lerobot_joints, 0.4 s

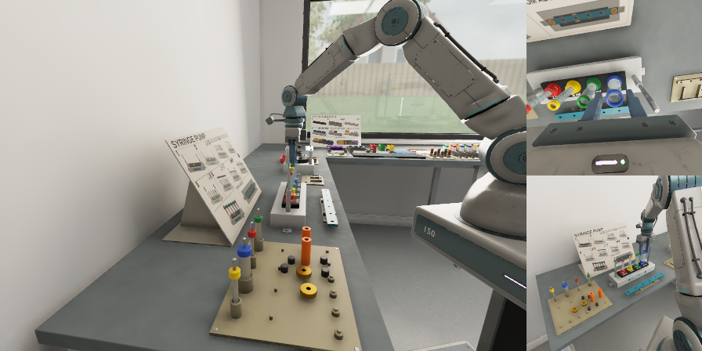R joints 42 36 -13 87 9 58 -34, 417 -438 148, -1 0 -100, -39 -92 0, 43. Torso joints 490. Camera 679 421 338, -17 -95 -26, -98 18 -1
{"j1.pos": 42.1, "j2.pos": 36.0, "j3.pos": -12.8, "j4.pos": 87.1, "j5.pos": 8.6, "j6.pos": 58.2, "j7.pos": -34.4, "grip.pos": 39, "t1.pos": 490.2}

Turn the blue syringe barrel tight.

{"j1.pos": 50.3, "j2.pos": 35.5, "j3.pos": -0.7, "j4.pos": 87.0, "j5.pos": 0.3, "j6.pos": 58.0, "j7.pos": -79.5, "grip.pos": 39, "t1.pos": 490.2}
